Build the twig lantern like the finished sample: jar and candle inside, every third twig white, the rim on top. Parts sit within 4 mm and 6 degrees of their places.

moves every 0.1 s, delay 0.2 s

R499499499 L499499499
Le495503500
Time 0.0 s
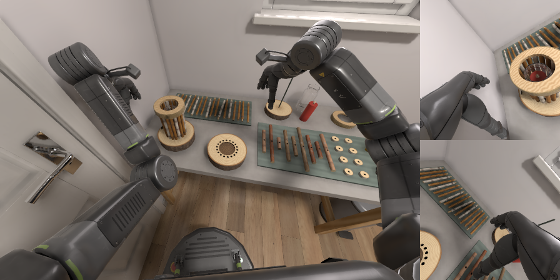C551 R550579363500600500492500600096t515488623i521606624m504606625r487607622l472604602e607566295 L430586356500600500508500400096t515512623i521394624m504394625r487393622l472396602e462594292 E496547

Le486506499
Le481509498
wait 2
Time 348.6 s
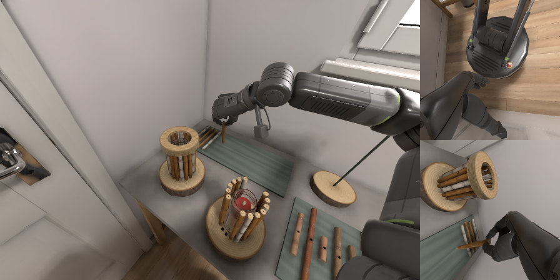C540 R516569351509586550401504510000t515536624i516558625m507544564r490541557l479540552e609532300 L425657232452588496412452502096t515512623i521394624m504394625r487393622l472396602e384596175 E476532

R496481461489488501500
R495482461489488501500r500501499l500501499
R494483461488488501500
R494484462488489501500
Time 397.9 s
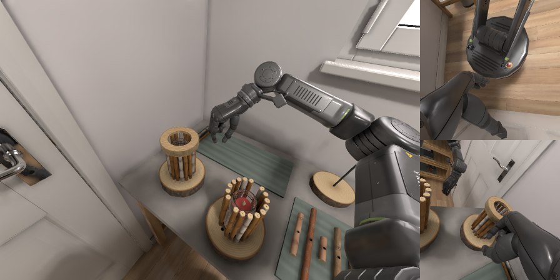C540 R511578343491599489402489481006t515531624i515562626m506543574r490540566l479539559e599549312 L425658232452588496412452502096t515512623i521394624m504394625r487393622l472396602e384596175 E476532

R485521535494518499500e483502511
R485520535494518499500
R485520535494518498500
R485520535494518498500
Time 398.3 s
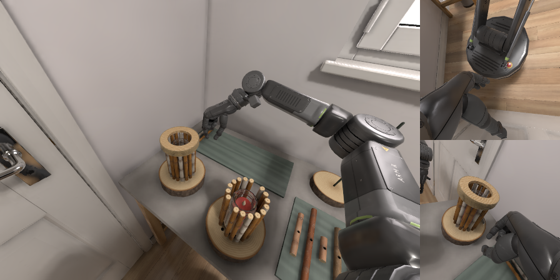C540 R505587357489598482401491508006t515531624i515562626m506543574r490540566l479539559e592550316 L425657232452588496412452502096t515512623i521394624m504394625r487393622l472396602e384596174 E476532

R486521535494518498500
R486521535495519498500
R486521535495519498500e472504510
R486523532495518499500e471505510
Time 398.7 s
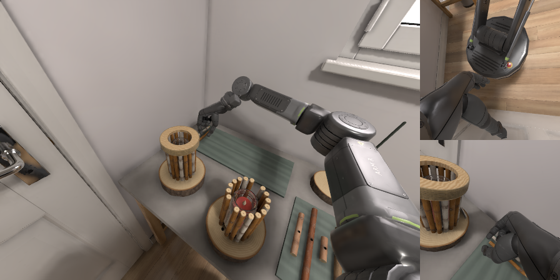C540 R499595371487596476406496533006t515531624i515562626m506543574r490540566l479539559e581553321 L425657232452588496412452502096t515512623i521394624m504394625r487393622l472396602e384596174 E476532

R488525528495516499500
R492527519497510499500
R496524509
R499515502
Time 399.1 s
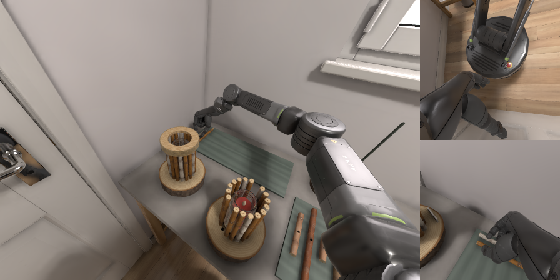C540 R494606383483594472415501552006t515531624i515562626m506543574r490540566l479539559e570556324 L425657232452588496412452502096t515512623i521394624m504394625r487393622l472396602e384596175 E476532

hold
hold
R501499499500500500500
hold
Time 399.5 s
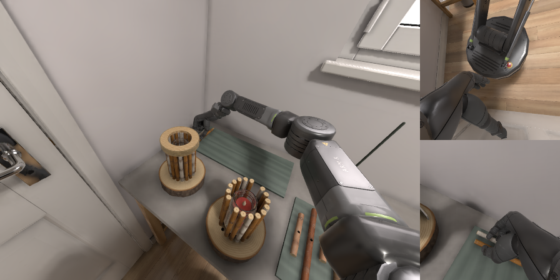C540 R494610384483595472415500552006t515531624i515562626m506543574r490540566l479539559e569558324 L425657232452588496412452502096t515512623i521394624m504394625r487393622l472396602e384596175 E476532

hold
R499506496
R498513493
R499515493
R500510495
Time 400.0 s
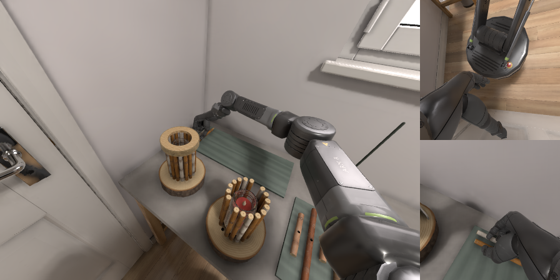C540 R494611384483595472415500552006t515531624i515562626m506543574r490540566l479539559e569559324 L425657232452588496412452502096t515512623i521394624m504394625r487393622l472396602e384596174 E476532

R501504497
hold
hold
Rt500503500i501496500
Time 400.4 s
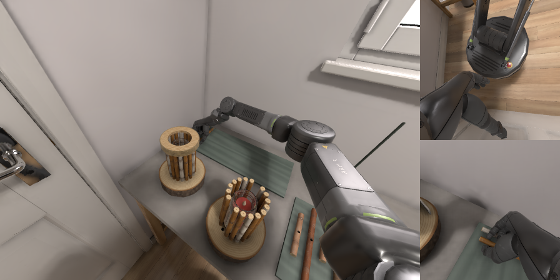C540 R493616381483595472415500552006t515531624i515562626m506543574r490540566l479539559e571561324 L425657232452588496412452502096t515512623i521394624m504394625r487393622l472396602e384596175 E476532

R500499500t500505500i501494500
Ri501494500
R500500499t499505500i500494500
Rt500504499i501495499r500500499
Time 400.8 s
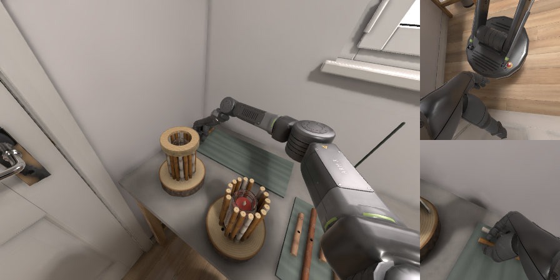C540 R493616382483595472415500552002t516534625i516558626m506543574r490540566l479539559e570561324 L425657232452588496412452502096t515512623i521394624m504394625r487393622l472396602e384596175 E476532

Ri501495498m500500498r500500498l500500498
R500500498m500500497r500500497
R496499492i500496498r500500497l500500497
R491499484m500500497
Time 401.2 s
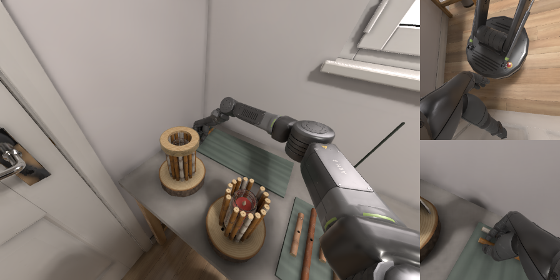C540 R493616382483595472415500552001t515534625i516557626m506543573r490540565l479539559e570561324 L425657232452588496412452502096t515512623i521394624m504394625r487393622l472396602e384596175 E476532

R489499480e508494499
R489499480e507493499
R492499486
R495499492t500503499i500498499r500501499
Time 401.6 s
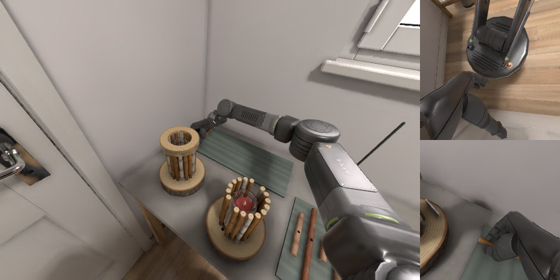C540 R489616375484595472415501552001t515534625i516557626m506544570r490540562l478539556e573559323 L425657232452588496412452502096t515512623i521394624m504394625r487393622l472396602e384596175 E476532

Rt500501500i500499500r500500499
R500499498t500499500i500501500r500500501
Ri500501500r500499501
Rt500498500i500502500
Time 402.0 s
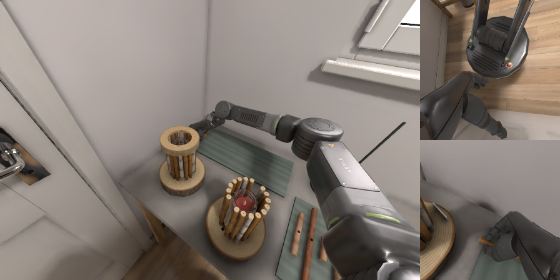C540 R488616373483595472415501552002t515533625i516558626m506544570r490540562l478539556e574559323 L425657232452588496412452502096t515512623i521394624m504394625r487393622l472396602e384596175 E476532

Rt500497500i499503500
Rt500496500i499504500
Rt500495500
hold
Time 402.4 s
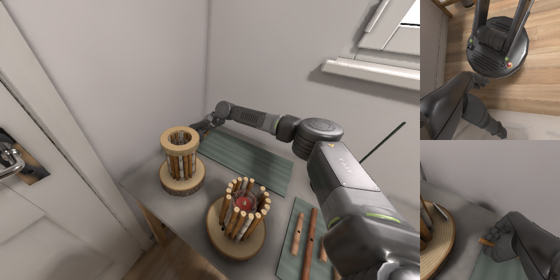C540 R488616373483595472415500552006t515531625i516560626m506544570r490540563l478539556e574559323 L425657232452588496412452502096t515512623i521394624m504394625r487393622l472396602e384596174 E476532

Rt500497500i500501500
R500499498
R497499494
R495499491
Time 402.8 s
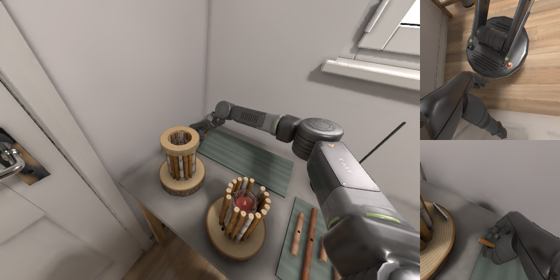C540 R488616373483595472415500552010t515528625i515561626m506544570r490540563l478539556e574559323 L425657232452588496412452502096t515512623i521394624m504394625r487393622l472396602e384596174 E476532

R496501492
R498503496
R499504498t501501500
R500504499
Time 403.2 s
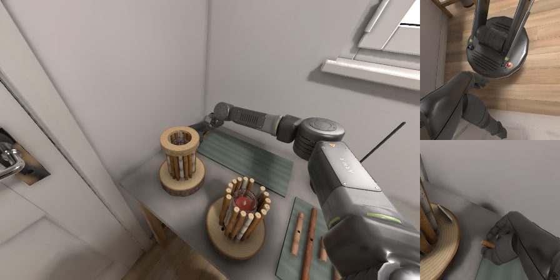C540 R487616371483595472415500552011t515527625i516562626m506544570r490540563l478539556e574558323 L425657232452588496412452502096t515512623i521394624m504394625r487393622l472396602e384596175 E476532

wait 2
Rt500502500
hold
Rt499502500
R500502498
R501499497t499503500
R504497500
R506497505
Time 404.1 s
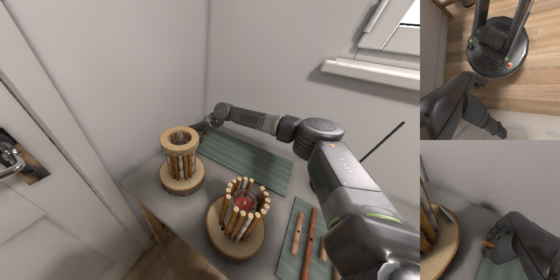C540 R487616370484595472415501552009t515529625i516562626m506544570r490540563l478539556e575558323 L425657232452588496412452502096t515512623i521394624m504394625r487393622l472396602e384596175 E476532

R506497507i500501500m500500501
Rm500500502r500500502l500500502
hold
R500499499t500501500m500500502
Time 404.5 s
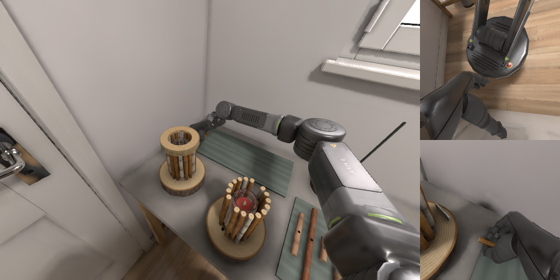C540 R489615372483595472415501552008t515530625i516562626m506544571r490540563l478539556e575559323 L425657232452588496412452502096t515512623i521394624m504394625r487393622l472396602e384596174 E476532

Rt500506500i500495500m500500503r500500502l501500502
R500500499
Rt500506500i500494500
Rt500506500i501494500
Rt501505498i501495498m500500499r500501499l500500499
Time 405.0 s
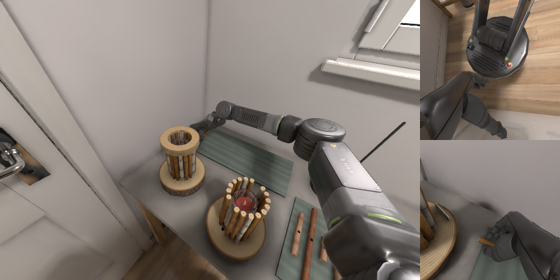C540 R489615372483595472415500552002t515535625i516559626m506543574r490540566l479539559e575559323 L425657232452588496412452502096t515512623i521394624m504394625r487393622l472396602e384596174 E476532

Ri501496498m500500497r500501498l500500498
Rr500500497
R499500497m500500497r500500497l500500498
R499499496
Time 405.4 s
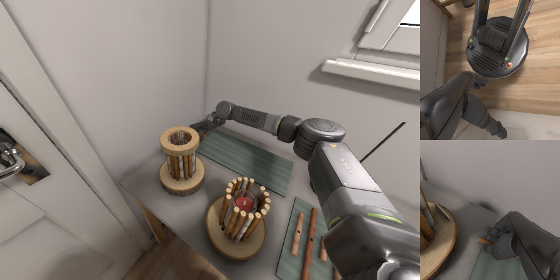C540 R489615372483595472415500552000t515536624i516558626m506544572r490541565l479539558e575559323 L425657232452588496412452502096t515512623i521394624m504394625r487393622l472396602e384596175 E476532

R499499496
R499499497t500502500i500498500
Rt500499500i500499500m500500501r500500501l500500501
Ri500501500
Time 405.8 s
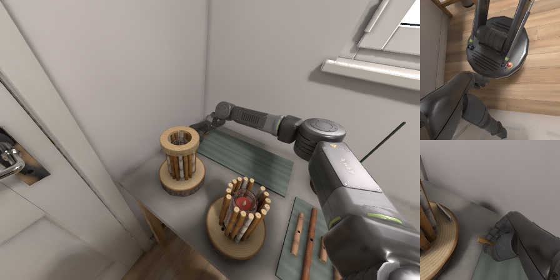C540 R488615371483595472415500552000t515536624i516558625m506544570r490540562l479539557e575559323 L425657232452588496412452502096t515512623i521394624m504394625r487393622l472396602e384596175 E476532

Rt500498500i500502500
Rt500498500i500503500
Rt500497500
Rt500498500i499502500
Rm500500501r500500501l500500501
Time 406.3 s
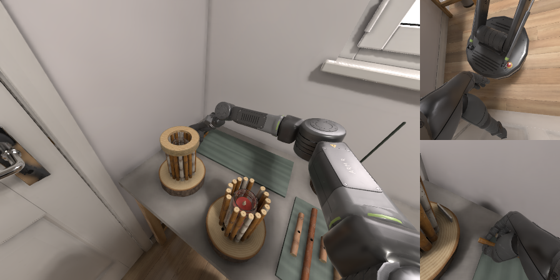C540 R488616371483595472415501552005t515533624i516560626m506544571r490540563l478539558e575559323 L425657232452588496412452502096t515512623i521394624m504394625r487393622l472396602e384596174 E476532

Rm500500502r500500502
Ri500501500l501500502
R499499497m500500502
R496499492r500500501
R495500491
R497502495
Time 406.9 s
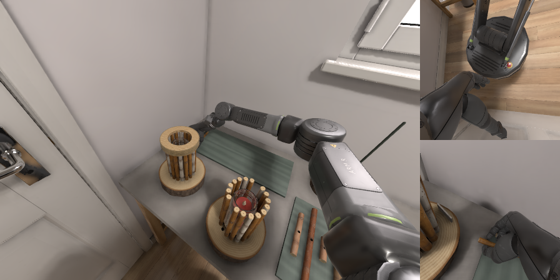C540 R487616370483595472415501552006t515531624i516562626m506544574r490540565l479539559e575559323 L425657232452588496412452502096t515512623i521394624m504394625r487393622l472396602e384596174 E476532

R500503498
R501503499
hold
hold
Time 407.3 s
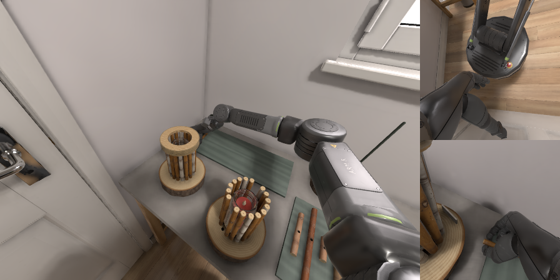C540 R486617368483595472415501552007t515531624i516562626m506544574r490540566l479539560e576559323 L425657232452588496412452502096t515512623i521394624m504394625r487393622l472396602e384596175 E476532

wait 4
R501498499
hold
hold
hold
Rt500503500i500496500
Rt500505500i500494500
Rt500505500i501494500
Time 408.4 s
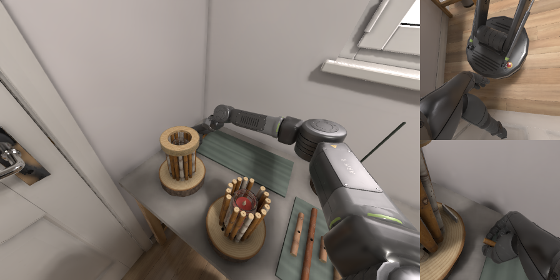C540 R487617368483595472415500552006t515531624i516562626m506544574r490540566l479539560e576559323 L425657232452588496412452502096t515512623i521394624m504394625r487393622l472396602e384596174 E476532

Rt500505500i501493500
Rt500502499i500496499m500500499r500500499l500500499
Ri500497498m500500498
Rr500500498l500500498
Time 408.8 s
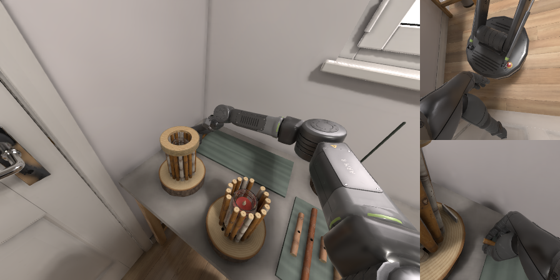C540 R487617368483595472415500552002t515534625i516558627m506544574r490540566l479539560e576559323 L425657232452588496412452502096t515512623i521394624m504394625r487393622l472396602e384596175 E476532

R501497499501500500500t501503499
R503493499502499499500
R505487499504498498500e504489499
R506484499505496497500e503486499
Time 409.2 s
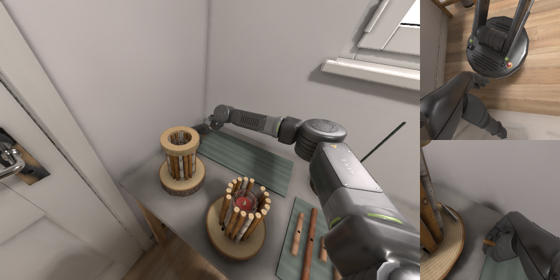C540 R487617368483595472415500552002t515534624i516558626m506544572r490540564l479539558e576559323 L425657232452588496412452502096t515512623i521394624m504394625r487393622l472396602e384596174 E476532

R506481500506496497500
R507482501506496496500
R507482502506496496500
R508482502507496496500
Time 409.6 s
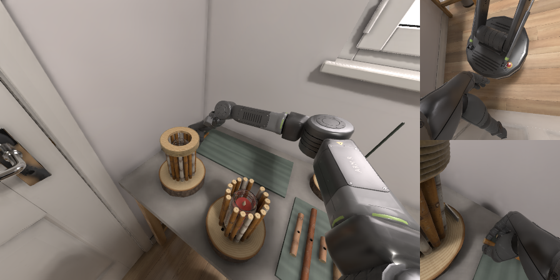C540 R489611369488597479412500548002t515534624i516558625m506544572r490540564l479539558e578554322 L425658232452588496412452502096t515512623i521394624m504394625r487393622l472396602e384596175 E476532

R508482502508496496500
R508483503508496496500
R507484503508496496500
R506485503509497496500
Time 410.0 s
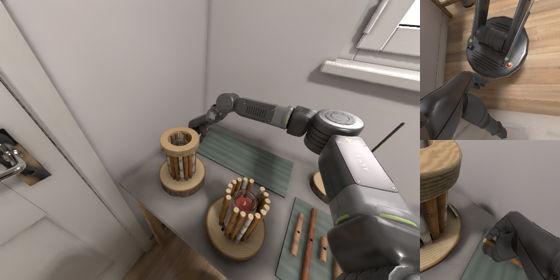C540 R492605371495599488410501543002t515534624i516558625m506544572r490540564l479539558e580550322 L425657232452588496412452502096t515512623i521394624m504394625r487393622l472396602e384596175 E476532

R506486503509497496500
R507486504510497496500
R507487504510497496500
R507488504510497496500
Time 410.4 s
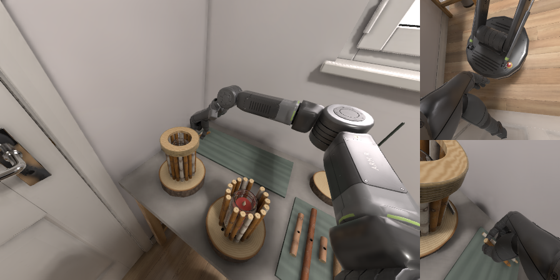C540 R495600372500600499408501540002t515534624i516558625m506544572r490540564l479539558e581547321 L425658232452588496412452502096t515512623i521394624m504394625r487393622l472396602e384596175 E476532

R506489504510497496500
R505489504511497496500e504489497
R505490504512497496500
R506491504512498496500
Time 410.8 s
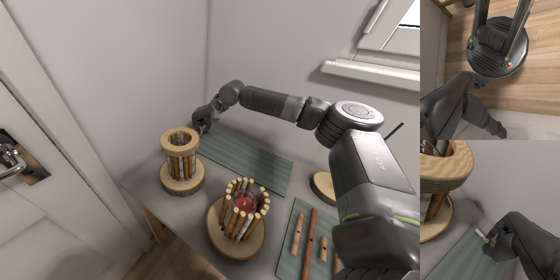C540 R498595375506599515406500535002t515534624i516558625m506544572r490540564l479539558e583543320 L425657232452588496412452502096t515512623i521394624m504394625r487393622l472396602e384596175 E476532

R505491503512498496500
R505492503513498495500
R504493503514498495500
R504494503514498495500
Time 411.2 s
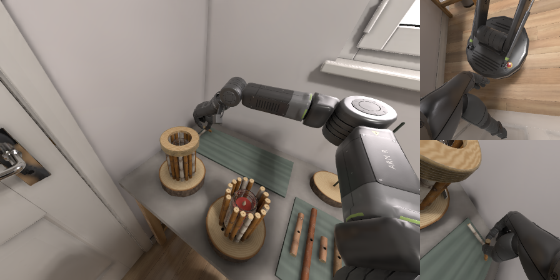C540 R500591378511594531405500532002t515534624i516558625m506544572r490540564l479539558e585540318 L425657232452588496412452502096t515512623i521394624m504394625r487393622l472396602e384596175 E476532

R504494503514498496500
R504495503514498496500
R504496503514498495500
R503496502515498495500
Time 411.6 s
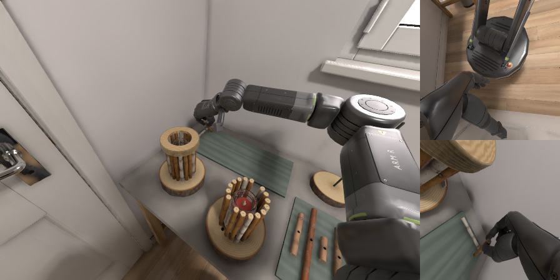C540 R501589380515586549405500530002t515534624i516558625m506544572r490540564l479539558e588540317 L425657232452588496412452502096t515512623i521394624m504394625r487393622l472396602e384596175 E476532

R503496502515499495500
R502498501515499496500
R502498501510499497500
hold
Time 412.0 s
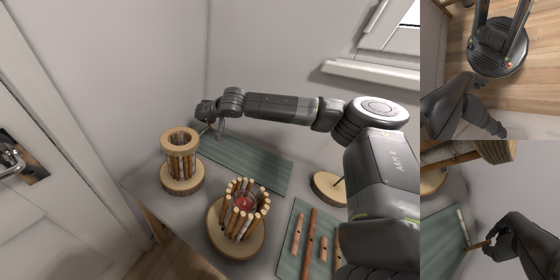C540 R503587382520573566404501528002t515534624i516558625m506544572r490540564l479539558e589541317 L425657232452588496412452502096t515512623i521394624m504394625r487393622l472396602e384596175 E476532

R500498499501500500500
R500499499
hold
Rt501507498i501495499m500500499r500500499
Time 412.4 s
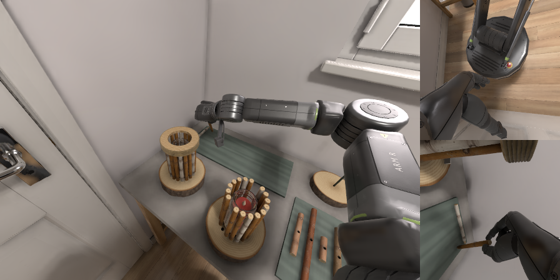C540 R503587382520568570404500527002t515534624i516558625m506544572r490540564l479539558e589542317 L425657232452588496412452502096t515512623i521394624m504394625r487393622l472396602e384596175 E476532

R500499499t501512496i501491497m500500497r500500497l500501498
R503494497497498500500t501513496i502489496
R508485495493496500500m500500497r500500497l501501498
R512477490490494501500m500500497r500500497l501501498e515485489
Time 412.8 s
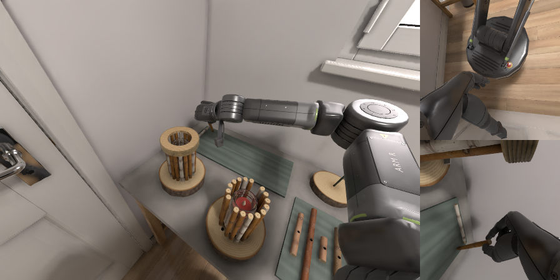C540 R503587382520568570404501527001t515535624i516557626m506544571r490540562l479540557e590541316 L425657232452588496412452502096t515512623i521394624m504394625r487393622l472396602e384596175 E476532

R515475483489492502500m500500497l500501498e518486486 Le501500500
R517477475489492502500m500500497r500501497l500500498
R519481467489492501500m500500497l500500498
R519484461488492501500
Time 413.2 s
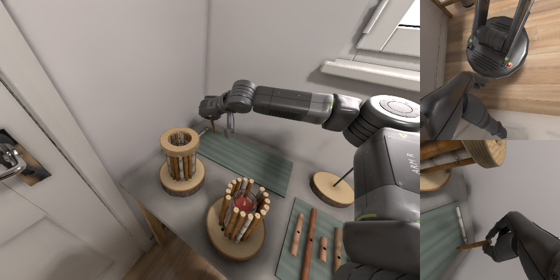C540 R507580377513577562402502518000t515535624i516557625m507544567r490540559l479541554e597537311 L425658232452588496412452502096t515512623i521394624m504394625r487393622l472396602e384596175 E476532

R519486459488492501500m500500497r499501498l500501498
R519486459488493501500
R519487460488493501500
R519488460488492500500m500501499r500502499
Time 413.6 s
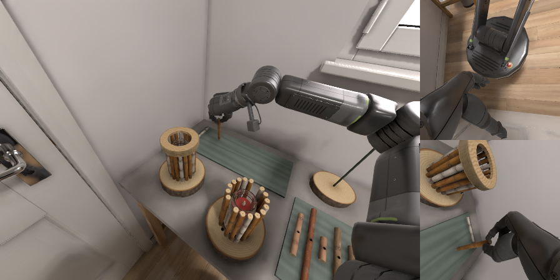C540 R515574362505586550400502506000t515535624i516557625m507544564r490541557l479541552e606539304 L425658232452588496412452502096t515512623i521394624m504394625r487393622l472396602e384596175 E476532

R518490461488492500500
R518490461488492501500
R517491461487493501500
R517493461488492500500
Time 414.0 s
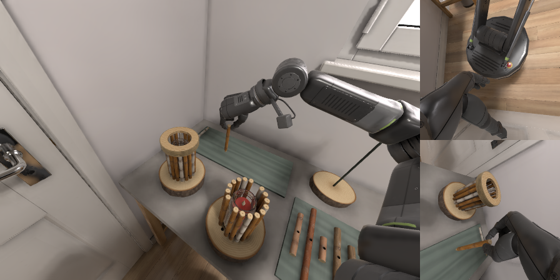C540 R522570346500593537400501495001t515535624i516557625m507545563r490543556l478542551e614542298 L425658232452588496412452502096t515512623i521394624m504394625r487393622l472396602e384596175 E476532

R516495461488491500500
R515498459491489500500
R513501456495485499500
R512503454498482499500
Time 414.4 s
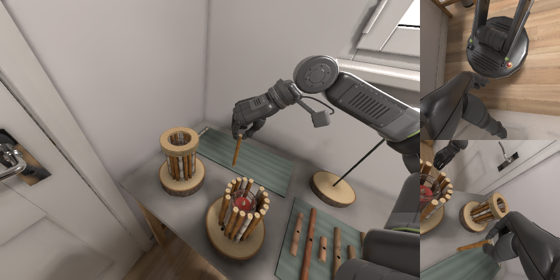C540 R528567330495598522401498484001t515535624i516557625m507545563r490543556l478542551e619546292 L425658232452588496412452502096t515512623i521394624m504394625r487393622l472396602e384596175 E476532

R512505454499480499500
R511505458499480500500
R509505464499480500500
R506503475499484499500
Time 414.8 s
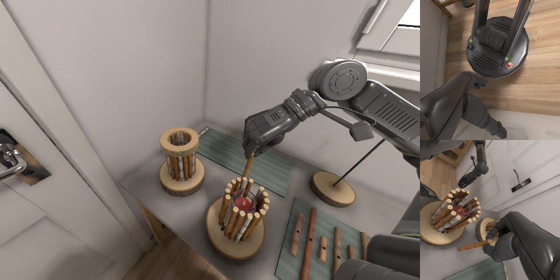C540 R533569312490598518409498460001t515535624i516557625m507545563r490543556l478542551e623550285 L425658232452588496412452502096t515512623i521394624m504394625r487393622l472396602e384596175 E476532

R503502488499491499500
hold
hold
hold
